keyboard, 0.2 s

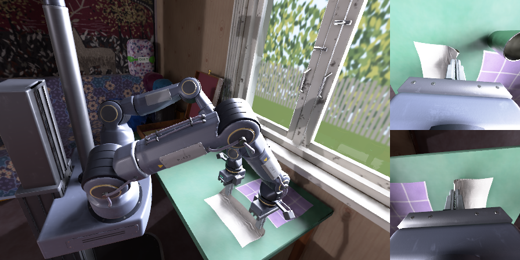R 285 633 500, -1 100 -1, -86 -2 -51, 2. L 191 633 663, -1 100 -1, 86 2 50, 2. Base. Camera 669, 3 45 89, 100 -6 0

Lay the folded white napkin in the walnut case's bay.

R> a2 r11 s2 x2 L> a3 r11 s2 x2
